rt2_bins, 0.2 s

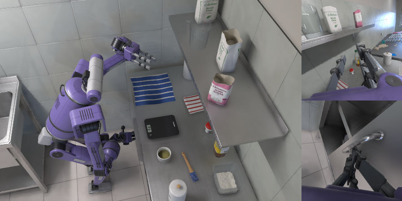R 392 72 508, 70 40 -59, 71 -51 49, 0. L 506 24 1353, 70 -71 -7, -72 -70 0, 40. Camera 286 -1210 2506, 11 63 -77, 98 -19 -1

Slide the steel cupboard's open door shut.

0 128 160 129 129 128 129 255 128 128 128 128 128 128 176
